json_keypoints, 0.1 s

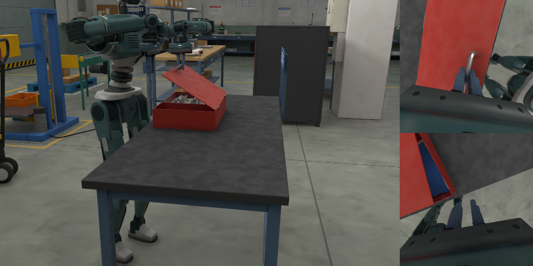R 370 -260 286, 0 -1 -100, 16 -99 1, 20. L 337 55 268, 15 -25 -96, -95 -31 -7, 10. Base. Camera 1368 -1665 503, -45 85 -28, 88 47 1
{"right": {"points": [370.6, -259.3, 405.8, 367.0, -240.3, 285.7, 373.3, -279.9, 285.9]}, "left": {"points": [318.2, 84.5, 382.6, 322.5, 49.9, 266.8, 350.8, 59.3, 268.9]}, "base": [0.0, 0.0, 0.000]}

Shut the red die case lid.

{"right": {"points": [370.6, -259.7, 405.4, 366.9, -240.7, 285.3, 373.2, -280.2, 285.5]}, "left": {"points": [304.7, 79.3, 363.7, 309.8, 44.9, 248.0, 335.2, 53.4, 249.8]}, "base": [0.0, -0.1, 0.000]}
